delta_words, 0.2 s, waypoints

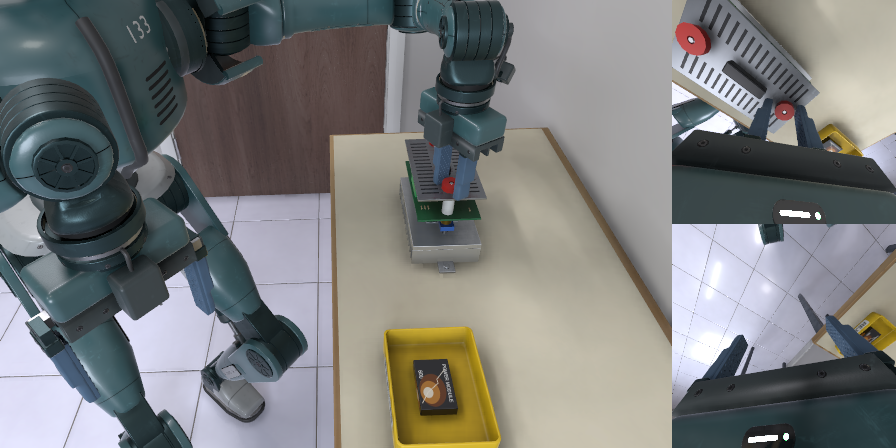R -178 378 279, 0 100 0, 67 0 74, 110. L 146 434 574, 0 100 -1, 50 -1 -87, 32. Base. Camera 1325, -2 66 75, 100 3 0

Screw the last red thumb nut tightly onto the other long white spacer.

R right 0 L right 0 ccw 27
